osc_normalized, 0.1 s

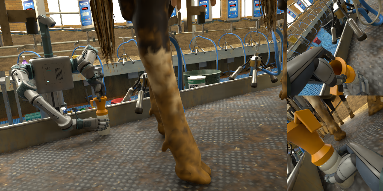R 585 140 218, -44 86 -25, 89 46 1, 64, tips 16 5 124, 21 84 123, 4 84 123, -13 83 120, -28 78 107. L 582 145 358, -1 -1 -100, 67 -75 1, 53, tips 26 -14 122, 21 -81 123, 3 -81 123, -12 -76 120, -28 -91 104. Camera 1968 -396 664, -84 51 -21, 53 84 -9

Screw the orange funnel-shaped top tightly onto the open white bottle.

[0.000, 0.000, 0.000, 0.000, 0.000, 0.000, -0.47, 0.000, -0.014, 0.000, -0.003, 0.017, 0.000, -0.001, 0.014, 0.001, -0.001, 0.014, 0.000, 0.000, 0.016, -0.003, 0.000, 0.000, 0.000, 0.000, 0.000, 0.000, -0.25, 0.001, 0.014, 0.000, -0.002, -0.009, -0.001, 0.000, -0.014, 0.000, 0.001, -0.013, 0.001, 0.000, -0.011, -0.006]
